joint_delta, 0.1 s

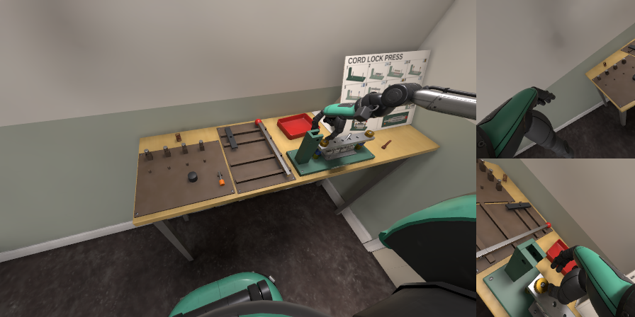R joints 48 99 -55 106 101 -37 -12, 465 -449 95, 0 0 -100, 96 29 0, 30, tips 13 27 124, 24 72 125, 6 71 125, -9 40 66, -21 39 59. L joints 94 101 -41 129 101 -92 32, 352 349 370, 0 0 -100, -100 0 0, 96, tips 15 12 123, 21 -106 124, 4 -106 125, -13 -107 122, -28 -104 102. Torso joints 221. Base. Head -18 42. Camera 145 -26 479, 60 -23 -77, -31 -95 5

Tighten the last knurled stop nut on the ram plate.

R514528469513606500346506t501493501i500501500r500500500l500500500 L500501499500501501499500 B500500500
